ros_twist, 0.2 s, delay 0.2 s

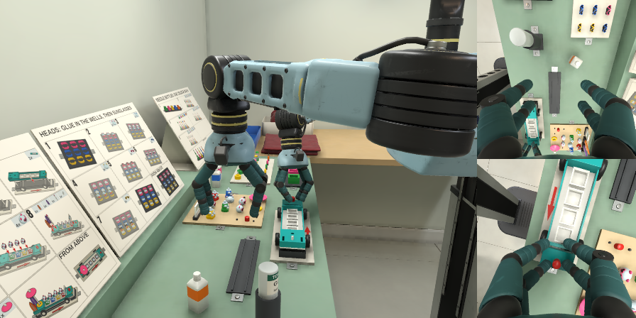R 342 -112 72, -9 29 -95, 96 28 0, 19, tips 19 -17 131, 19 18 131, -19 16 130, -19 -16 130. L 453 258 202, 0 0 -100, 100 2 0, 69, tips 19 43 131, 19 -43 131, -19 -43 131, -19 43 131. Base. Camera 345 814 450, 16 -95 -28, -99 -16 -1

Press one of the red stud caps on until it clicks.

right_twist: {linear: {x: -0.001, y: -0.002, z: 0.039}, angular: {x: 0.00, y: 0.00, z: 0.00}}
right_gripper: {position: 0.019}
right_thumb: {thumb_x: 0.000, thumb_y: 0.000, thumb_z: 0.000}
right_index: {index_x: 0.000, index_y: 0.000, index_z: 0.000}
right_middle: {middle_x: 0.000, middle_y: 0.000, middle_z: 0.000}
right_ring: {ring_x: 0.000, ring_y: 0.000, ring_z: 0.000}
left_twist: {linear: {x: 0.000, y: 0.000, z: 0.000}, angular: {x: 0.00, y: 0.00, z: 0.00}}
left_gripper: {position: 0.070}
left_thumb: {thumb_x: 0.000, thumb_y: 0.000, thumb_z: 0.000}
left_index: {index_x: 0.000, index_y: 0.000, index_z: 0.000}
left_middle: {middle_x: 0.000, middle_y: 0.000, middle_z: 0.000}
left_ring: {ring_x: 0.000, ring_y: 0.000, ring_z: 0.000}
cmd_vel: {linear: {x: 0.000, y: 0.000}, angular: {z: 0.00}}
